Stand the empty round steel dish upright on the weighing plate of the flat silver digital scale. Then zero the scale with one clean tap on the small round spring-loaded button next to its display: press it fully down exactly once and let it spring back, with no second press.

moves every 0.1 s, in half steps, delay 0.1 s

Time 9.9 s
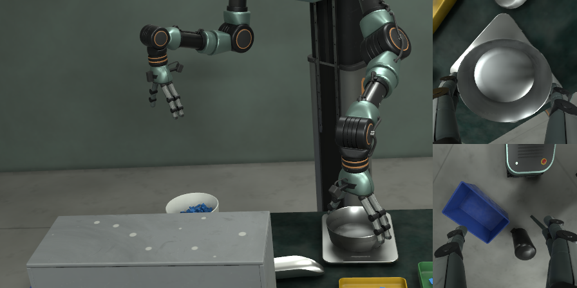C524 R440693757500600500561500421126t500425646i512574647m488574647e501653805 L563716596500600500439499579126t500583641i512419643m488418642e595632664

Lt500510493m500491494
Lt500507495m500493495
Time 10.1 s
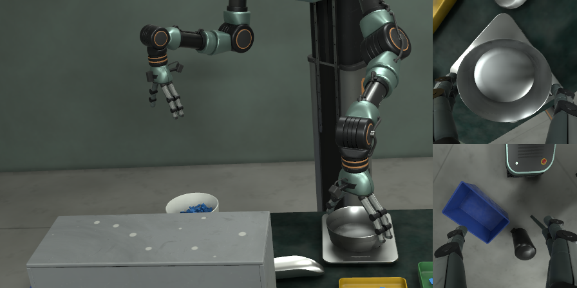C524 R440693757500600500561500421126t500425646i512574647m488574647e501653805 L563716596500600500439499579126t500590636i512412638m488411637e595632664

Li500497498
L502496505498500499500t500503497i500496497m500496497
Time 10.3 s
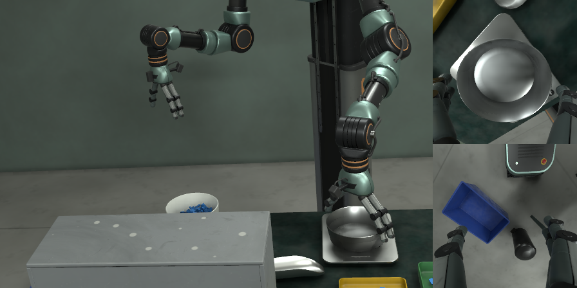C524 R440693757500600500561500421126t500425646i512574647m488574647e501653805 L563716596500600500439499579126t500592634i512409636m488410636e595632664

L507488513493500496500t500509493i500490494m500490494
L515482522489500491500t500508493
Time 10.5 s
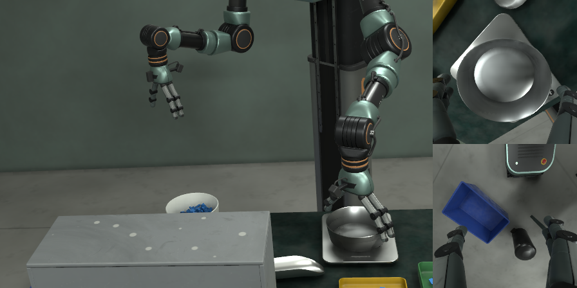C524 R440693757500600500561500421126t500425646i512574647m488574647e501653805 L563716596500600500439500579126t500593633i512408635m488408635e595632664

L521486532483500486500
L522496538479500484500
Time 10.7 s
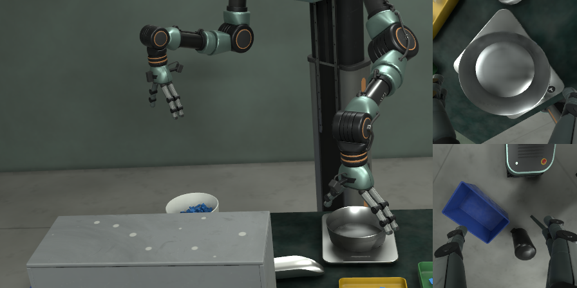C524 R440693757500600500561500421126t500425646i512574647m488574647e501653805 L565714598504600494439507579126t500599628i512400630m488401631e600633667

L515508534476500482500
L506514522477500483500
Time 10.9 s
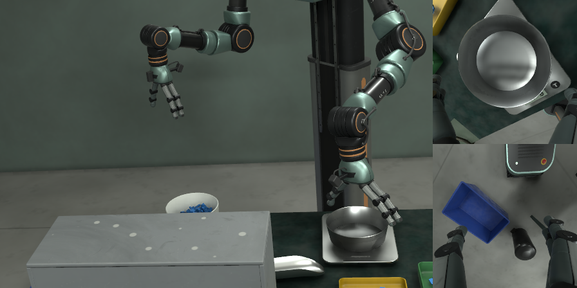C524 R440693757500600500561500421126t500425646i512574647m488574647e501653805 L567715603512598484440520577126t500600627i512399630m488400630e607636673

L499512513481500485500
L498506508485500489500
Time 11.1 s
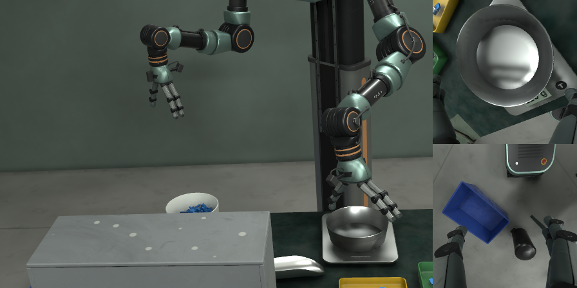C524 R440693757500600500561500421126t500425646i512574647m488574647e501653805 L568716604518596477441529576126t500600627i512399630m488400630e606639676

L498500503490500494500
hold
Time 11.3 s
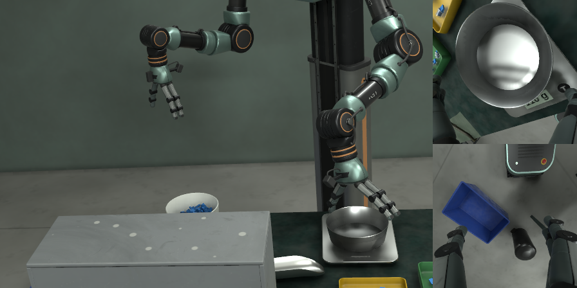C524 R440693757500600500561500421126t500425646i512574647m488574647e501653805 L567717604519594474442533574126t500600627i512399630m488400630e606640677

hold
hold
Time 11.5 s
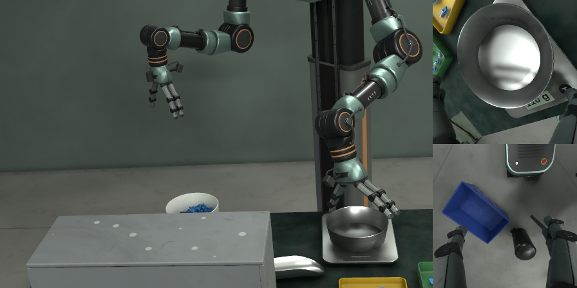C524 R440693757500600500561500421126t500425646i512574647m488574647e501653805 L567717604520594472442534574126t500600627i512399630m488400630e606640678

L501500503
L503502504
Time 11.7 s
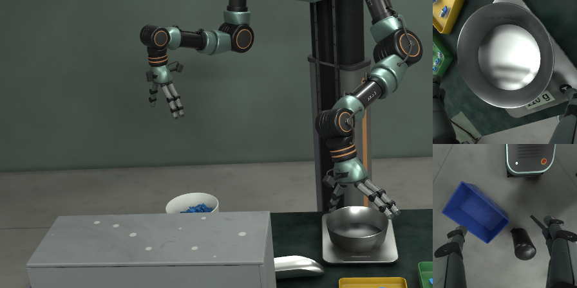C524 R440693757500600500561500421126t500425646i512574647m488574647e501653805 L567717604520594473442534574126t500600627i512399630m488400630e605640678

L503506502501500498500
L503508502
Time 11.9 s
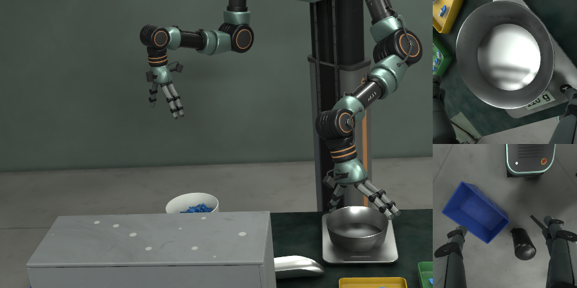C524 R440693757500600500561500421126t500425646i512574647m488574647e501653805 L568718604521594473442534574126t500600627i512399630m488400630e605640678

L501508503
L499508502
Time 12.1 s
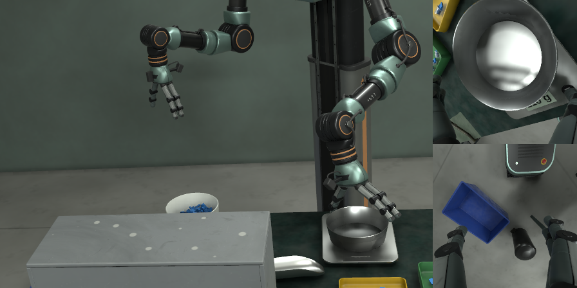C524 R440693757500600500561500421126t500425646i512574647m488574647e501653805 L568719604521594473442534574126t500600627i512399630m488400630e604641678

L500508500
L501498503
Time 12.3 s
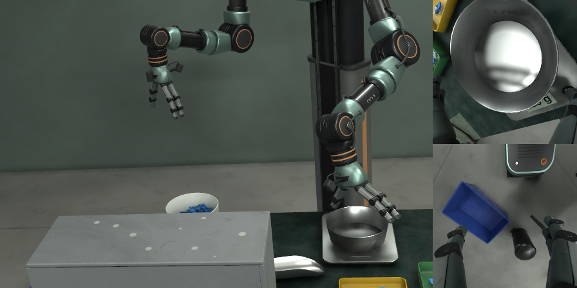C524 R440693757500600500561500421126t500425646i512574647m488574647e501653805 L568719604520594473442534574126t500601626i512399630m488400630e604641678

Lt500499501
hold
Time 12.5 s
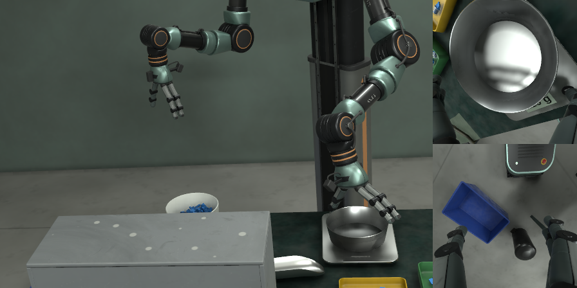C524 R440693757500600500561500421126t500425646i512574647m488574647e501653805 L568719604520594474442533575126t500601626i512399630m488400630e604641678

hold
Lt500499501
hold
L502498501
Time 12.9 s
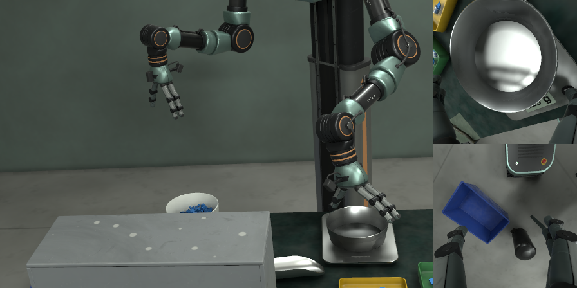C524 R440693757500600500561500421126t500425646i512574647m488574647e501653805 L568719604520594473442533574126t500601627i512399630m488400630e604641678

L502484501500500500500
L500462500
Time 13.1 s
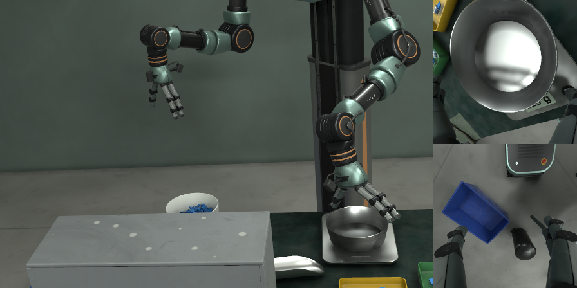C524 R440693757500600500561500421126t500425646i512574647m488574647e501653805 L568718604520594474442533574126t500600627i512399630m488400630e605640678

L500436500
L501414503
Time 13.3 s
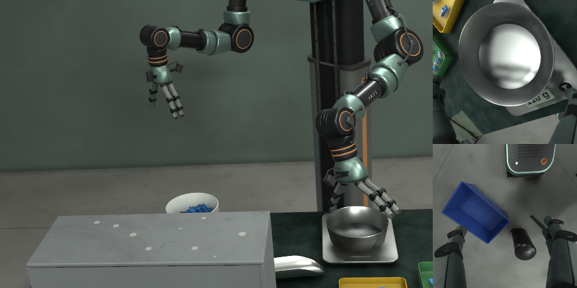C524 R440693757500600500561500421126t500425646i512574647m488574647e501653805 L568712604520594473442533574126t500600627i512399630m488400630e608639677

L501402503
L500400500
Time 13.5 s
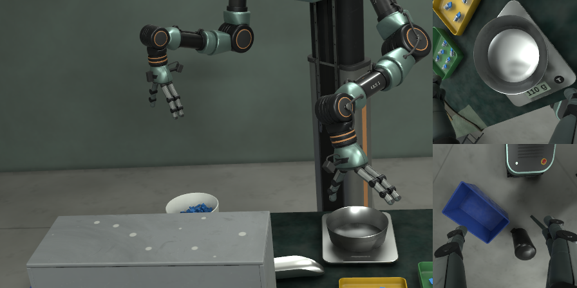C524 R440693757500600500561500421126t500425646i512574647m488574647e501653805 L568702604520594473442534574126t500600627i512399630m488400630e613635674

L500414500
L501432503t500501500
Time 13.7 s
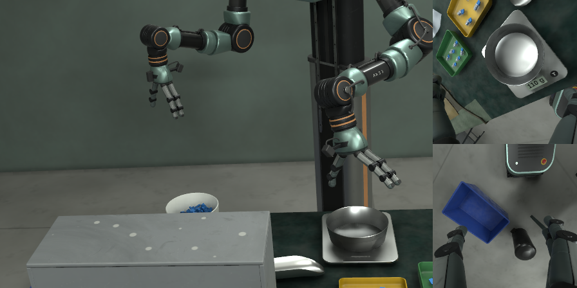C524 R440693757500600500561500421126t500425646i512574647m488574647e501653805 L568692604520594473442534574126t500600627i512399630m488400630e616630671

L503462504
hold
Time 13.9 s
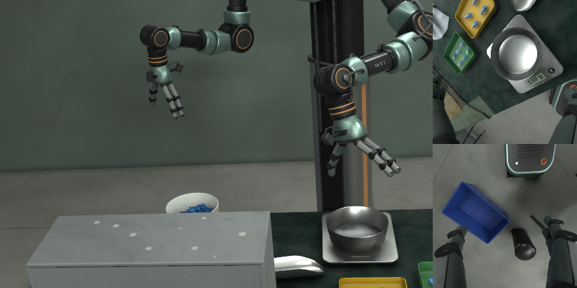C524 R440693757500600500561500421126t500425646i512574647m488574647e501653805 L568689604520594473442534574126t500601627i512399630m488400630e617628669

hold
hold
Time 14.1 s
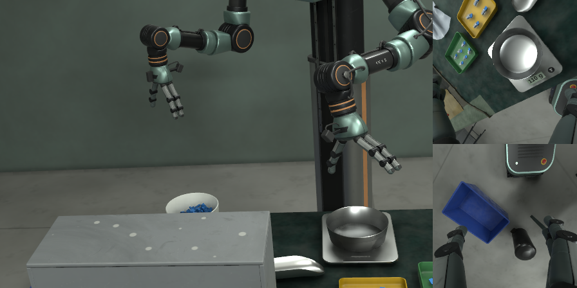C524 R440693757500600500561500421126t500425646i512574647m488574647e501653805 L568688604520594473442534574126t500601627i512399630m488400630e618627669

hold
hold
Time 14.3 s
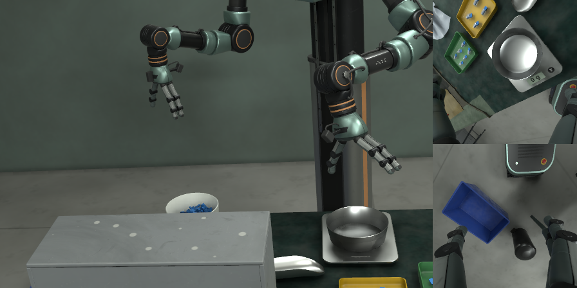C524 R440693757500600500561500421126t500425646i512574647m488574647e501653805 L568688604520594474442533574126t500601627i512399630m488400630e618627669

hold
hold
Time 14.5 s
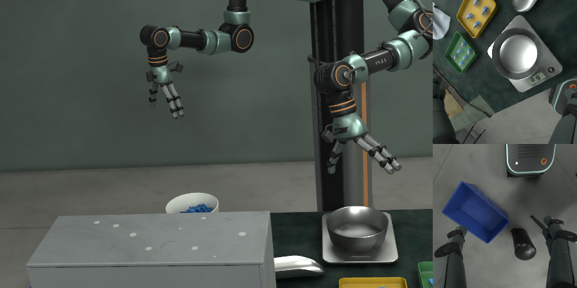C524 R440693757500600500561500421126t500425646i512574647m488574647e501653805 L568688604520594474442533574126t500601627i512399630m488400630e618627669

hold
hold
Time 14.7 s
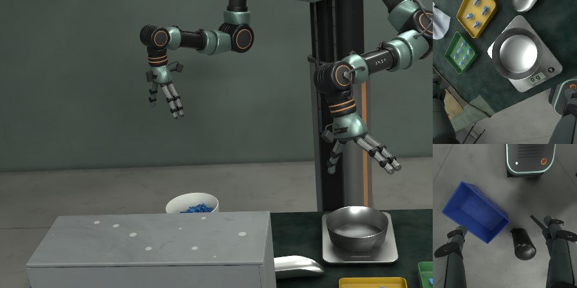C524 R440693757500600500561500421126t500425646i512574647m488574647e501653805 L568688604520594474442533574126t500601627i512399630m488400630e618627669

hold
hold
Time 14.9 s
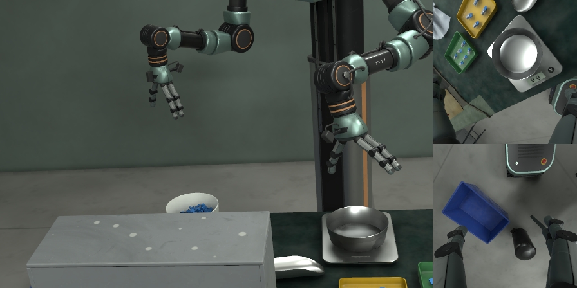C524 R440693757500600500561500421126t500425646i512574647m488574647e501653805 L568688604520594474442533574126t500601627i512399630m488400630e618627669

done
